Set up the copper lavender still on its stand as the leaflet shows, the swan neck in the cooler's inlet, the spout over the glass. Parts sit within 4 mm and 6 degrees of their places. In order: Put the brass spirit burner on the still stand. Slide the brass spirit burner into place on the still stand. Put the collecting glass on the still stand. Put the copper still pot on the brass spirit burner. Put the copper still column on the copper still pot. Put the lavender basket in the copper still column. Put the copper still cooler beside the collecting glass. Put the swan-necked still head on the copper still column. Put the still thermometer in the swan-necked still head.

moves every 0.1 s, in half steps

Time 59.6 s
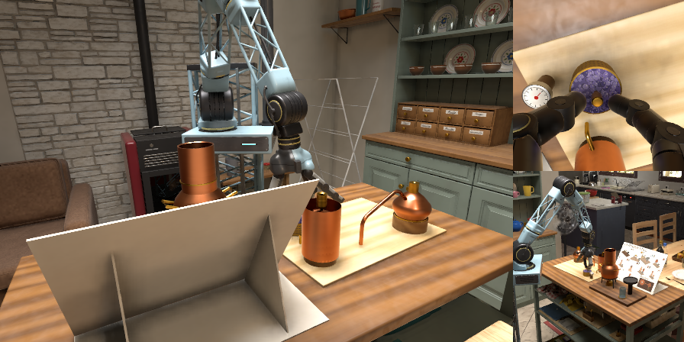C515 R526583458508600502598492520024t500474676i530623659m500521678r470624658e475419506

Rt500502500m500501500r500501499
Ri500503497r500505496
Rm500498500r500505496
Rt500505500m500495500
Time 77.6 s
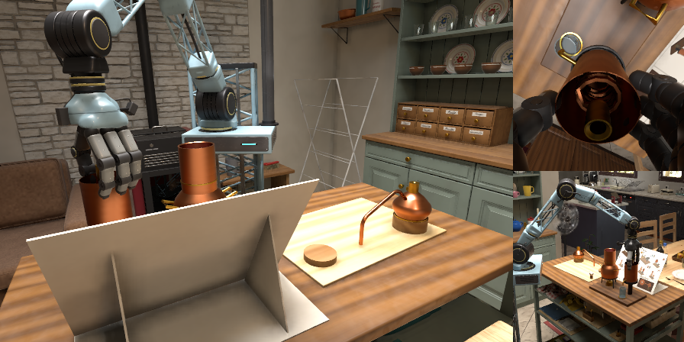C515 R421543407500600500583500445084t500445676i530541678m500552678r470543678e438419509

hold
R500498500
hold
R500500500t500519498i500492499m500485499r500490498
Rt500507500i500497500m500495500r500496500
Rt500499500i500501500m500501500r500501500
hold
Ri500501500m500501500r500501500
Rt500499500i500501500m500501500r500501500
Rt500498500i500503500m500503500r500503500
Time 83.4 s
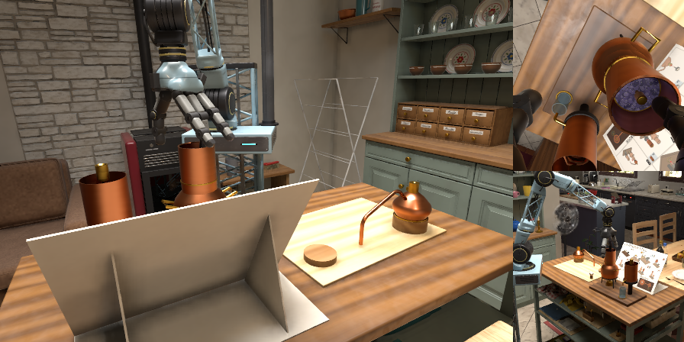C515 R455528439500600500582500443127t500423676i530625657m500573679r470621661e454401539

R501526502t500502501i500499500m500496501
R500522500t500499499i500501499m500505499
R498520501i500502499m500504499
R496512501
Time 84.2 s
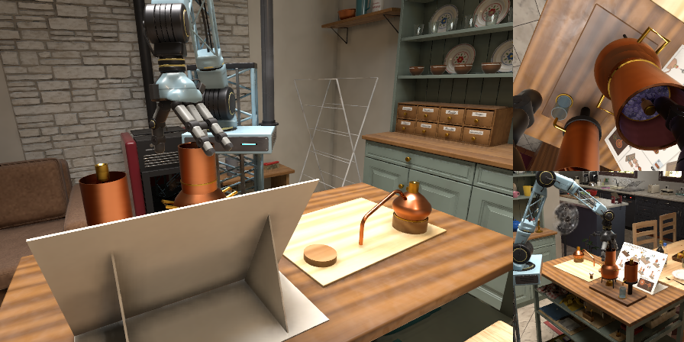C515 R454534439500600499582500443130t500423676i530625657m500576678r470625657e453401537

R502490499
R502480499
R502470499
R500454500
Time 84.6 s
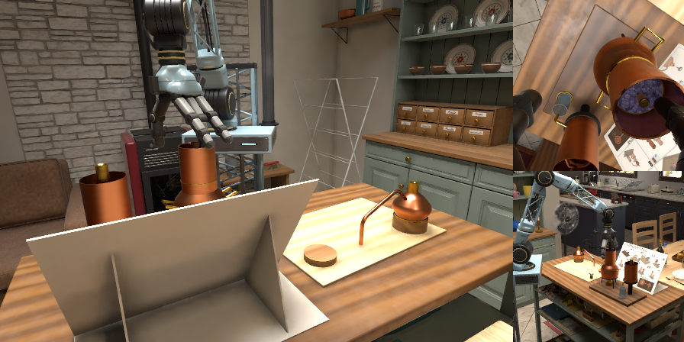C515 R454529439500600499582500443130t500423676i530625657m500576678r470625657e454401539

R500444500
R501446502
R501458502
R499478498
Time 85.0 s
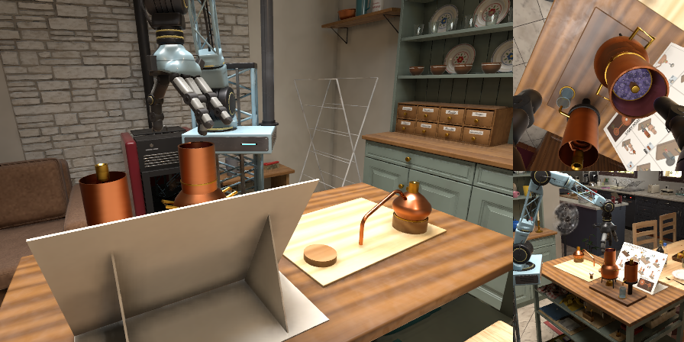C515 R454519439500600499582499443130t500423676i530625657m500576678r470625657e455399544

hold
hold
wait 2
Rt500497500i500495504m500502500r500495504
Rt500492501i500487511m500507501r500485512
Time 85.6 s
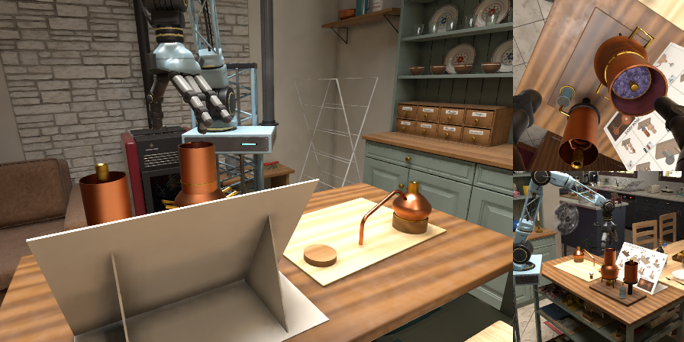C515 R454518439500600499582500443131t500422676i530623658m500576678r470623658e455399544

Rt500490501i500475516r500475517
Rt500491501i500473516m500507501r500474516
Ri500480510m500508499r500480510
Rt500495499i500489505
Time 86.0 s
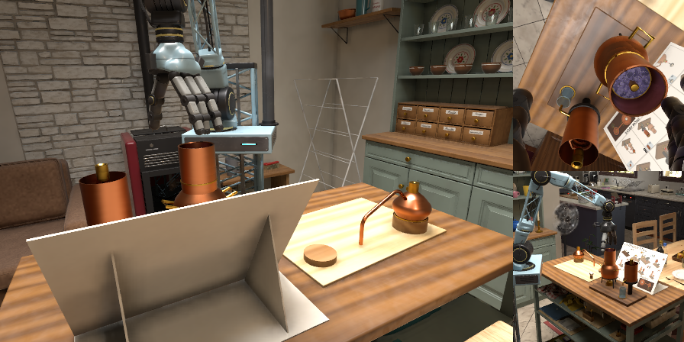C515 R454518439500600499582500443152t500411677i530595676m500587679r470595676e455399544

Ri500495502
Rm500502500
R502500501t500501499i500498500m500498500r500498500
R516502500t500505500i500495500m500494500r500494500
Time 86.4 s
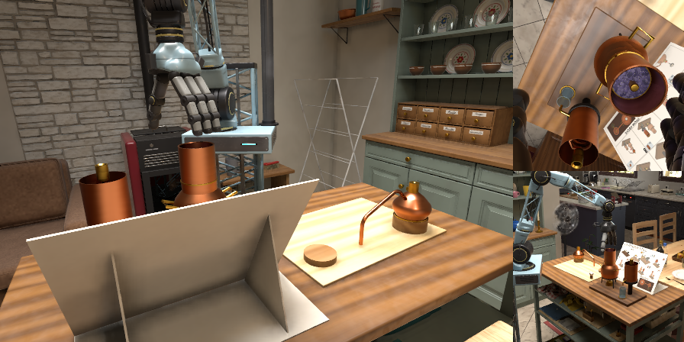C515 R454518439500600499582500443152t500408676i530590678m500590678r470590678e455399544

R539504497t500508500i500492500m500491500r500492500
R567508496500502500500t500510500i500490500m500490500r500490500
R592512495t500510500i500490500m500490500r500490500
R611516496500502500500t500509500i500490500m500490500r500490500
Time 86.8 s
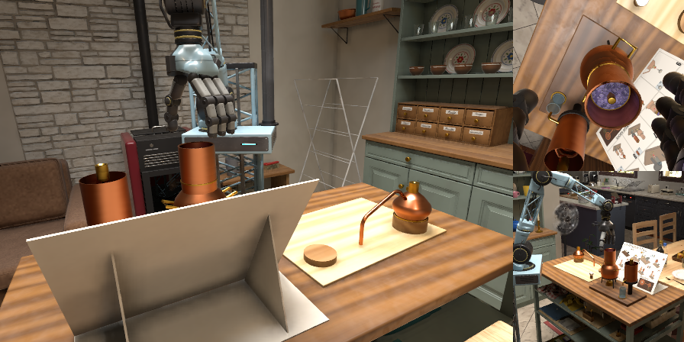C515 R465520439500600499581500442137t500418676i530579678m500578678r470580678e457399542

R622520497502504499500t500507500i500496500m500496500r500496500
R624524499502506499500i500496500m500497500r500496500
R625526500500506500500t500497500i500499500r500498500
R623526503499504498500t500506502i500493501m500493501r500493501
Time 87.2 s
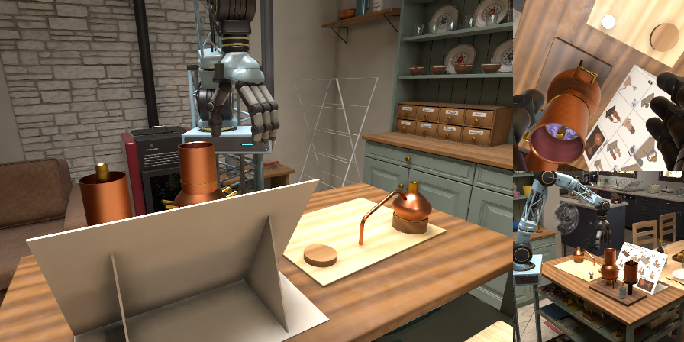C515 R493525438499600501579501439123t500425677i530572678m500571678r470572678e464402536

R624526505499504498500t500500499i500499500m500499500r500499500
R622530507499506498500t500502499i500501500
R623534509498506499500t500507500i500498500m500497500r500497500
R622534512498506499500t500500499i500500499m500501499r500501499
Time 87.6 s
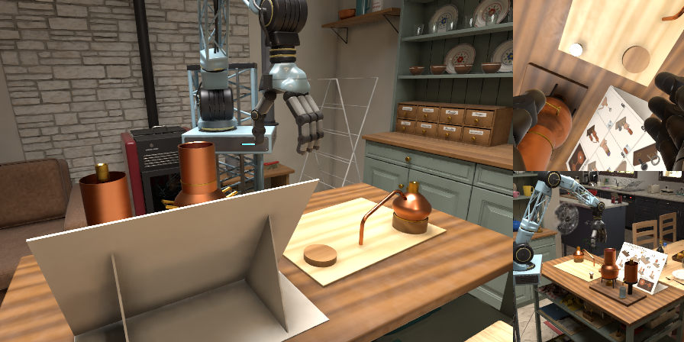C515 R520531440499600500576501435118t500428677i530570679m500569678r470569678e472405529

R622534512499506498500t500500499
R620538514499506498500m500503500r500502500
R621540516499506498500t500499500i500501500r500501500
R619540519499506498500
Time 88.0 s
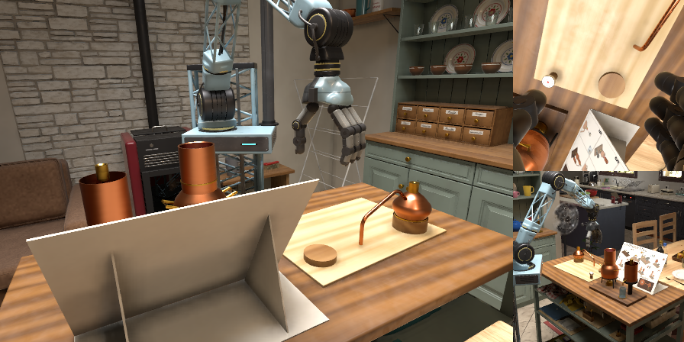C515 R546539443499600500573501432119t500428676i530570678m500571678r470570678e484411521

R617542519499506498500
R616544522499506498500
R615546524499506498500
R615546526498504499500
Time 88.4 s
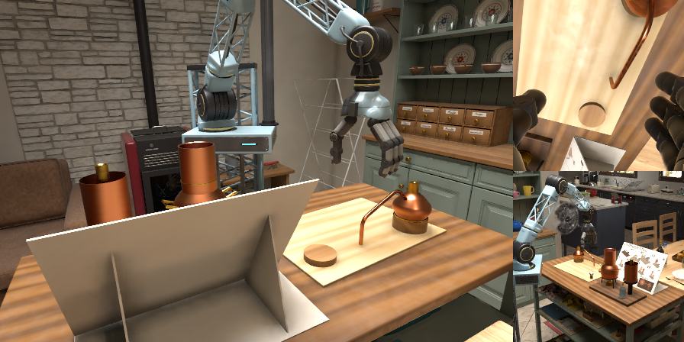C515 R568547447500600501570501429120t500427676i530570678m500571678r470570678e498419515

R613548526498504499500
R613550526499504498500
R609550528499504498500
R599548526499504498500
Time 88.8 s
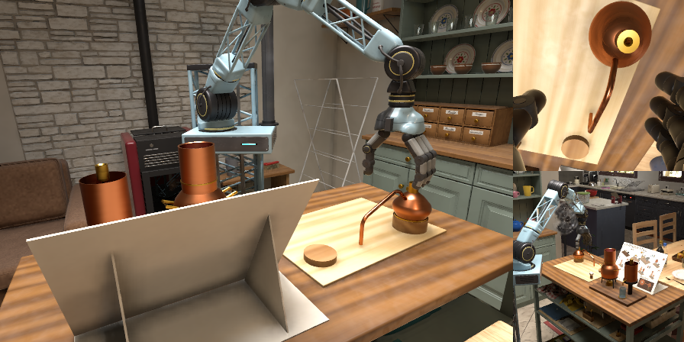C515 R592558453500600500568501426120t500427676i530570678m500571678r470570678e515429511

R586542526
R561530518
R541520511
R518508505
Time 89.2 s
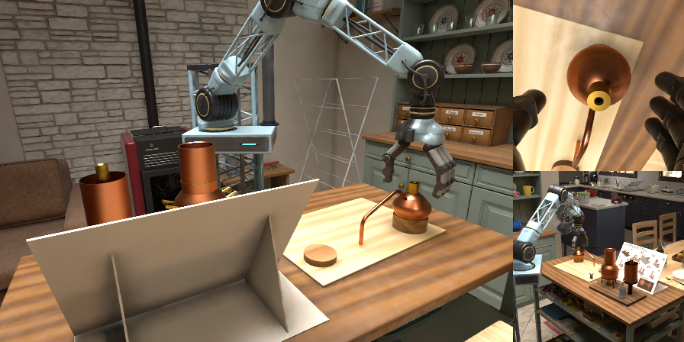C515 R608566457500600500567501425120t500427676i530570678m500571678r470570678e525437510

R505502503
hold
hold
hold
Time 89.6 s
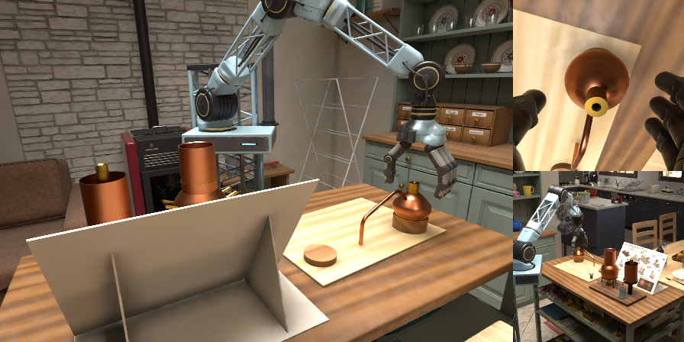C515 R610567458500600500567500426120t500427676i530570678m500571678r470570678e525437510

hold
R498512501
R498528501
R498546501
R498556501
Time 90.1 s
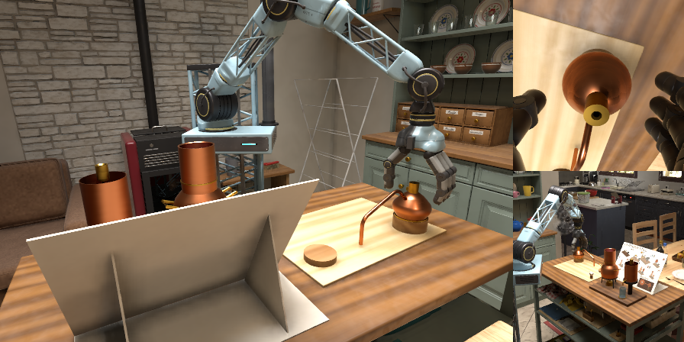C515 R610572458500600500567500426120t500427676i530570678m500571678r470570678e526440509

R498556501
R500546500t500503500i500498500m500499500r500498500
R498532501t500504500i500496500m500496500r500496500
R498522501t500504500i500496500r500496500
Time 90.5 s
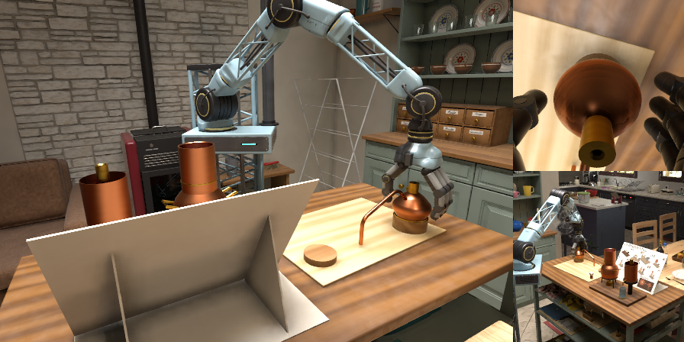C515 R610582458500600500567500426118t500429676i530570678m500570678r470570678e529444507

Ri500499500m500499500r500499500
Rt500508501i500496501m500497501r500496501
Rt500501500i500499500m500498500r500499500
Rt500502500i500496500m500495500r500496500
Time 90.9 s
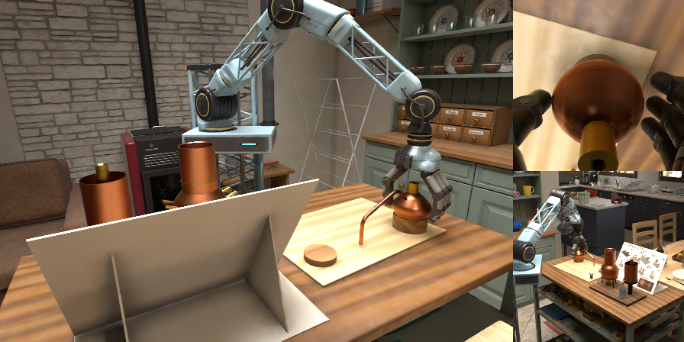C515 R610584458500600500567500426109t500434676i530565678m500566679r470565678e530445507

R499500498t500504500i500494500m500493500r500494500
Rt500508500i500491500m500491500r500491500
Rt500509500i500489500m500489500r500489500
Rt500497500i500489500m500489500r500489500
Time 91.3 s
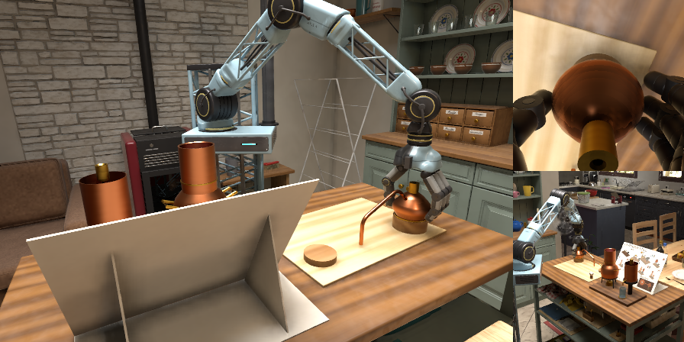C515 R609584458500600500567500426097t500438676i530556678m500558678r470556678e530445506

Rt500495500i500489500m500501500r500489500
Rt500499500i500500499m500500499r500499500
Rt500510500i500499500m500497500r500499500
Rt500519500i500496500m500492500r500496500
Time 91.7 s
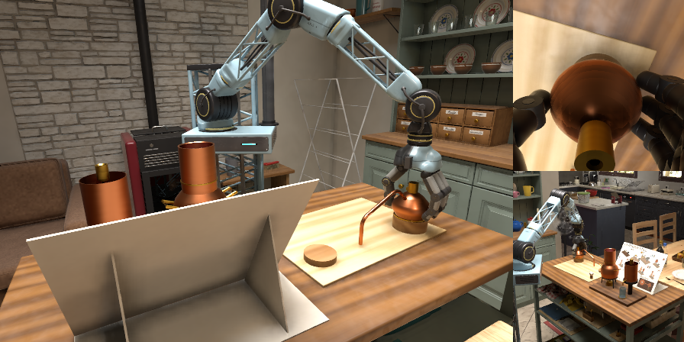C515 R609584458500600500567500426098t500436676i530550678m500557678r470550678e530445506

Rt500522499i500492500m500489500r500492499
R500492500t500519499m500488499r500491499
R500480500t500521498i500488499m500483499r500487499
R498462501
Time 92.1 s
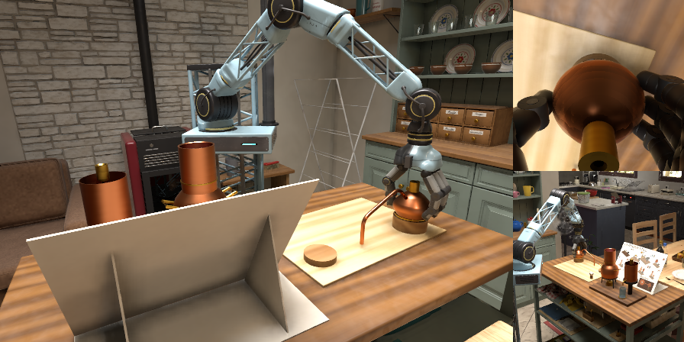C515 R610583458500600500567500426094t500440676i530549678m500557678r470549678e529444507

R498444501i500489499r500488499
R500438500i500490499
R500448500
R500468500
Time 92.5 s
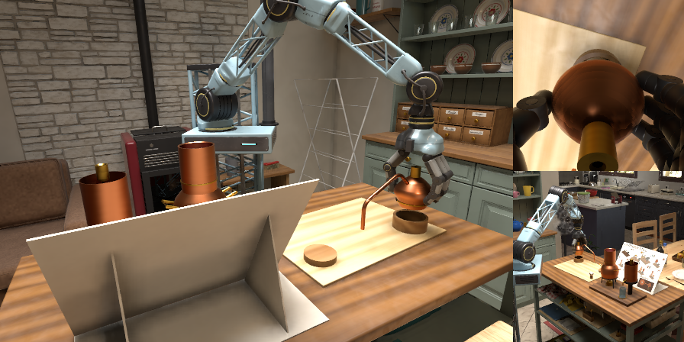C515 R609572458501600500567499426093t500440676i530548678m500556678r470548678e526439509

R501486502
hold
hold
hold
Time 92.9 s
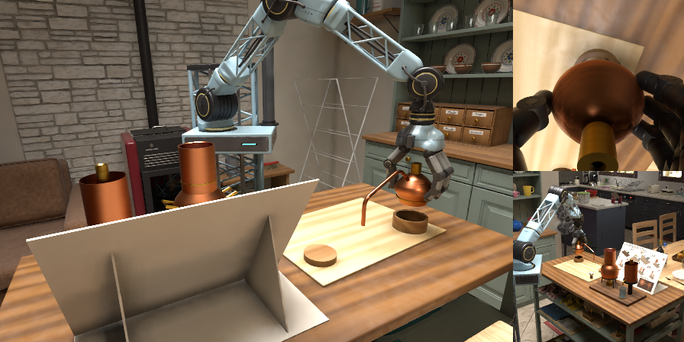C515 R610570458500600500567500426093t500440676i530548678m500556678r470548678e526439510

R486488494
R470478488
R449462481
R433452477500502500500
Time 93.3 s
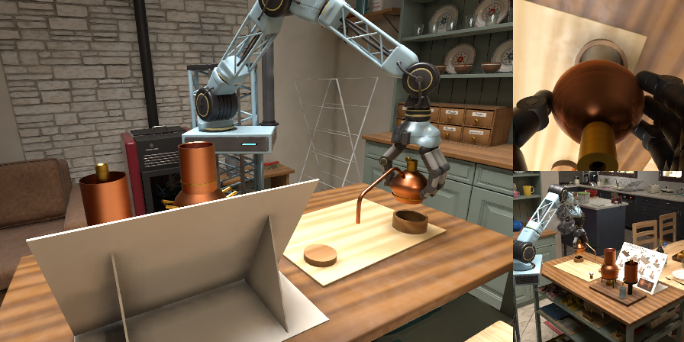C515 R606568456500600500567500426093t500440676i530548678m500556678r470548678e521435510

R419444471
R409438465
R405434464
R401434465
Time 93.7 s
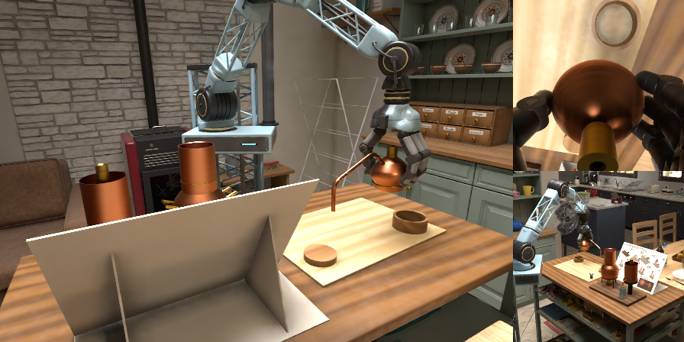C515 R586554449501600500566499425093t500440676i530548678m500556678r470548678e508425512

R402436467
R401436465501502502500
R400438468
R398438468
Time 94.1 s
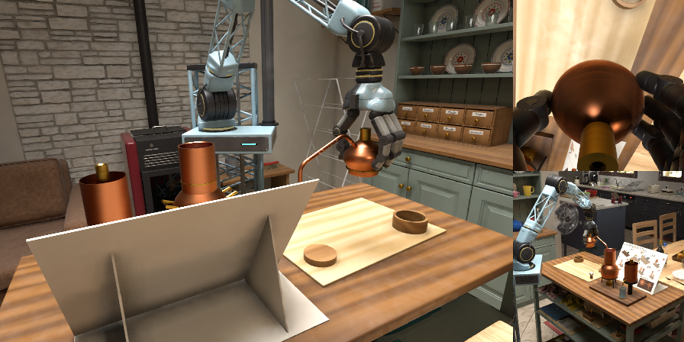C515 R565541441501600500566499425093t500440676i530548678m500556678r470548678e494417516

R396440471
R399440472501502502500
R397442475
R395444475
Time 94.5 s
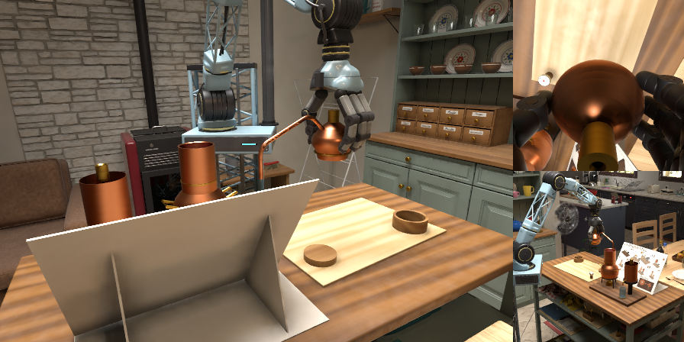C515 R543529435500600500565499424093t500440676i530548678m500556678r470548678e482410522

R392448478502502499500
R391450481
R389452483
R389454488501502502500
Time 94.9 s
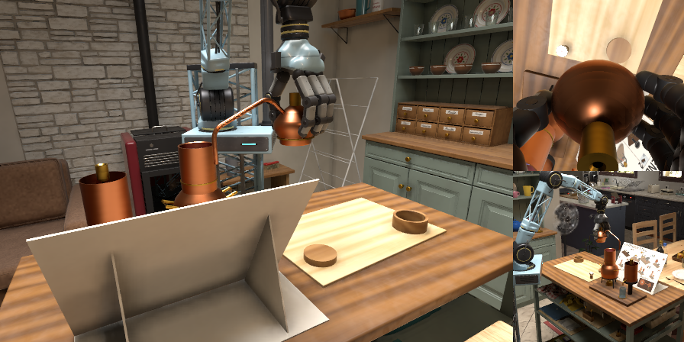C515 R523520431501600500565499424093t500440676i530548678m500556678r470548678e473406528

R388460492
R385464497
R382470500
R382474502
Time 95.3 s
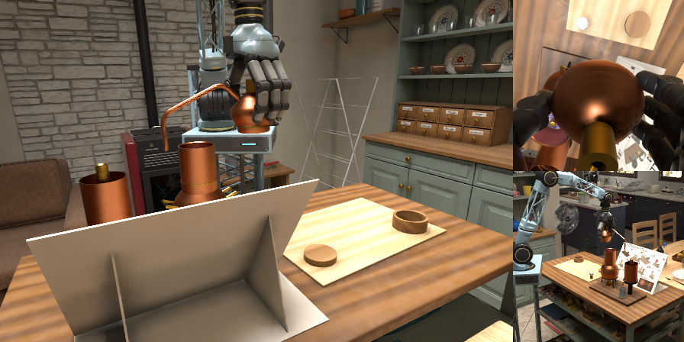C515 R496511430501600500564499423093t500440676i530548678m500556678r470548678e465402535

R384480501
R388486502501502502500
R403500502
R423512501
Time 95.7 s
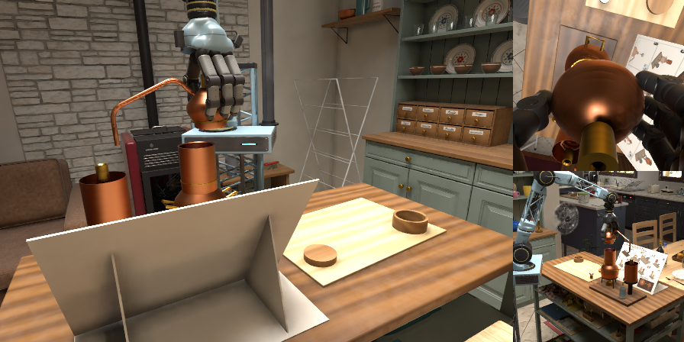C515 R472509430501600500564500423093t500440676i530548678m500556678r470548678e459401538

R452522499
R475524501
R492516502
hold
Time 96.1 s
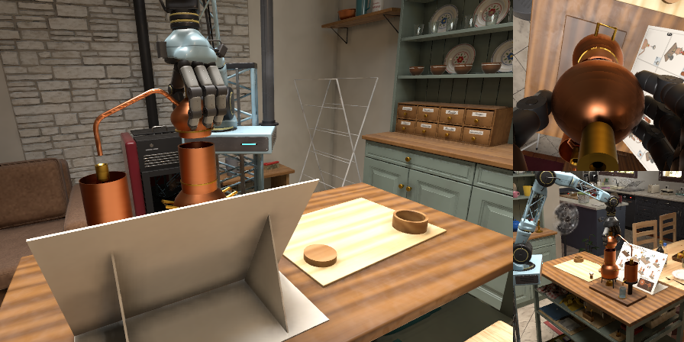C515 R465513430501600501563500423093t500440676i530548678m500556678r470548678e458401537

hold
hold
hold
R498508501
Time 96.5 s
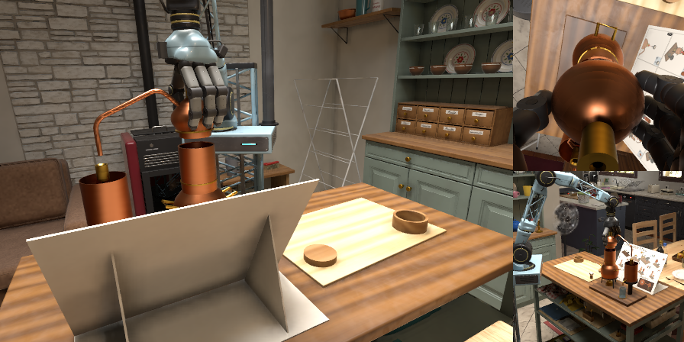C515 R466513430500600500563500423093t500440676i530548678m500556678r470548678e458401537

R498520501
R498524501502500499500
R500518500
R500516500
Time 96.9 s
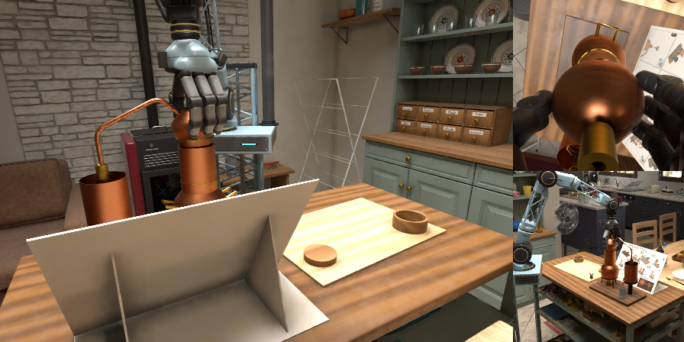C515 R465518430501600501563501423093t500440676i530548678m500556678r470548678e457402535

R501518502
R501518502
R500514500
R498506501
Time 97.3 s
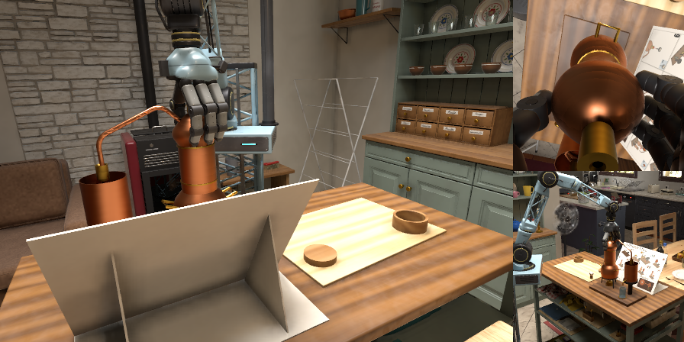C515 R465522430501600501563501423093t500440676i530548678m500556678r470548678e457403533

hold
R500500500
hold
R500500500t500516500i500492499m500488500r500492499
Rt500506500i500497500m500496500r500498500
Rt500499500i500501500m500501500r500501500
hold
Ri500501500m500501500r500501500
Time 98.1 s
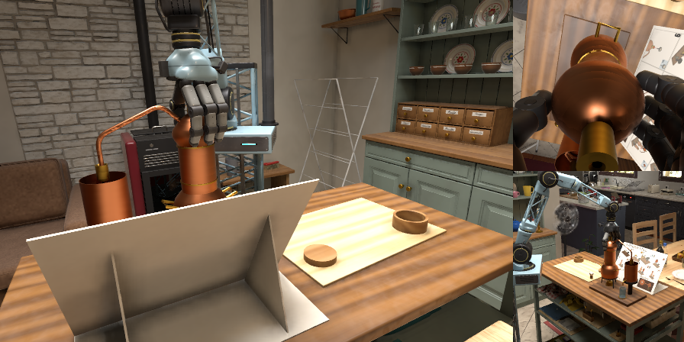C515 R465522430500600501563501423096t500438676i530549678m500557678r470549678e457403533

Rt500499500i500501500m500501500r500501500
R500500500t500497500i500503500m500503500r500503500
Rt500494500i500510500m500506500r500510500
Rt500491500i500516500m500509500r500516500
Rt500492500i500515500m500509500r500515500
Rt500495500m500505500
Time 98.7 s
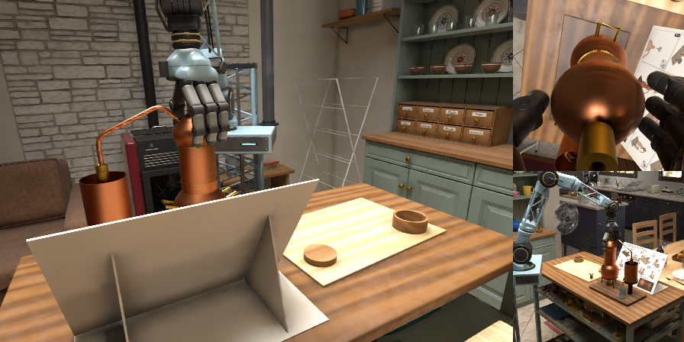C515 R465522430501600501563501423114t500430676i530564678m500567678r470564678e457403533

Rt500499500m500501500
Rt500501500
hold
Rt500501500
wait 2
R500484500
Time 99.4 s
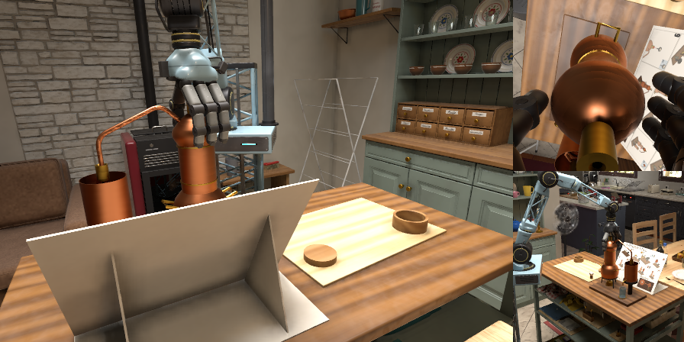C515 R465522430501600501563501423115t500430676i530568678m500568678r470567678e457403533

R500466500
R500440500
R501426502
R500420500
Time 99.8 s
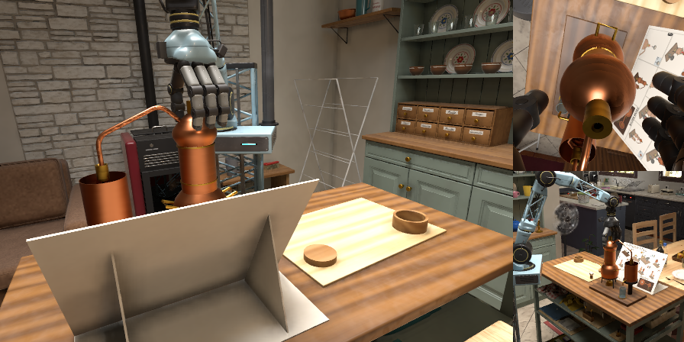C515 R465511430501600501563500423115t500430676i530568678m500568678r470567678e458401538

R501430502
R505454503
R515478508
R534502518
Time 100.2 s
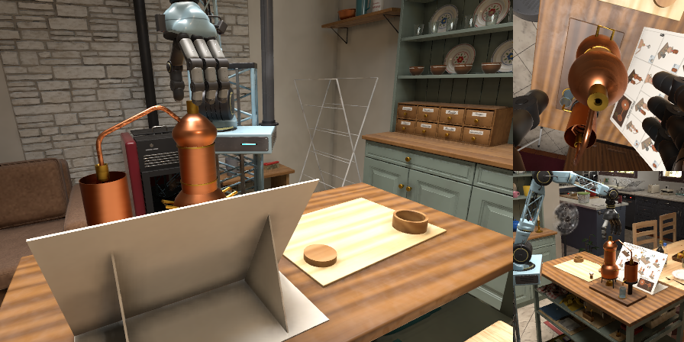C515 R466501431501600501563500423115t500430676i530568678m500568678r470567678e458400542

R554520529500502500500
R571538538500506500500
R582552548500510500500t500502500i500499500m500498500r500499500
R584564549500512500500t500505500i500496500m500495500r500496500
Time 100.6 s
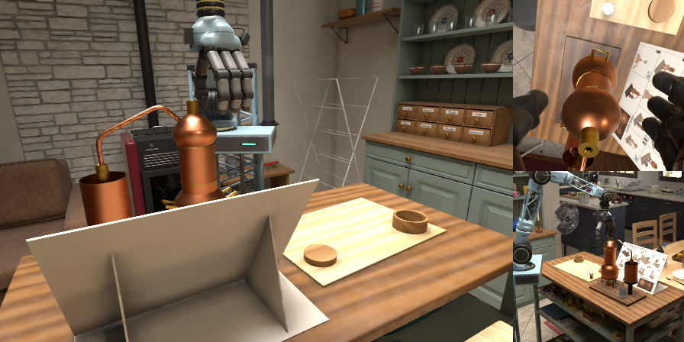C515 R481508439500600501560501420114t500430676i530568678m500568678r470567678e462398545

R581574546500512500500t500508500i500492500m500492500r500492500
R571586540500514500500t500510500i500490500m500490500r500490500
R564594536500514500500t500509500i500489500m500489500r500489500
R555602532499514498500i500489500m500489500r500489500
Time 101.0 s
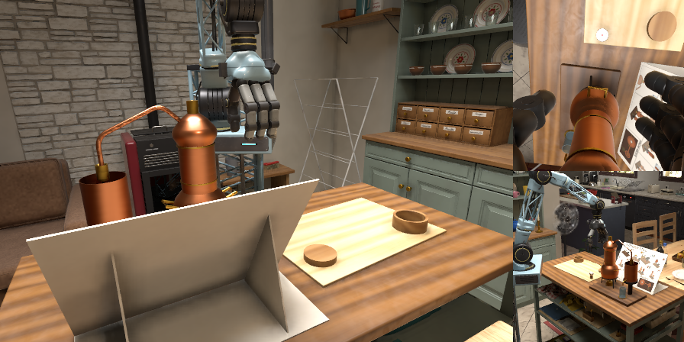C515 R496526447500600501552501414094t500440676i530557678m500557678r470557678e466399543

R547608528498514499500t500505500i500489500m500489500r500489500
R538612523498514499500t500506500i500489500m500488500r500488500
R530614517500514500500t500508500i500488500m500488500r500488500
R522618512500514500500t500509500i500488500m500489500r500489500
